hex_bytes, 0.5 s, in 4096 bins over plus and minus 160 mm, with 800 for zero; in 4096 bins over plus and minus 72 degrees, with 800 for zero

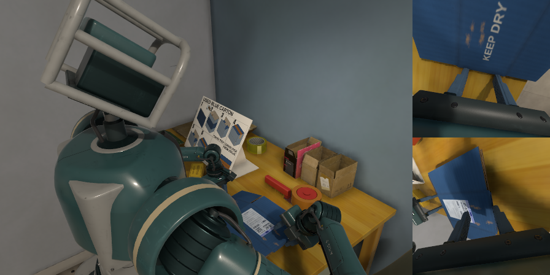R 191 683 614, -33 82 47, 48 58 -66, 47. L -3 743 867, 6 99 -9, -81 0 -58, 50. Base. Camera 756, -3 46 88, 100 7 0

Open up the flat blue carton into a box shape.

7FF60968488D7FA7FFA298A97FB7FB8098EE7FC8AD800800800
